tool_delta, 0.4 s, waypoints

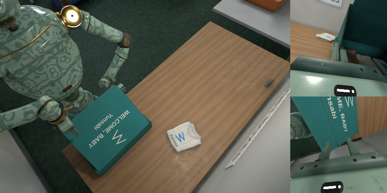R -401 809 288, 11 99 -6, 66 -12 -74, 50. L -193 999 517, 71 1 -70, -70 -2 -71, 3. Base. Camera 1128, -8 87 48, 100 9 0

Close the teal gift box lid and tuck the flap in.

R577489502500500499503 L500500500499499500502 B500500500
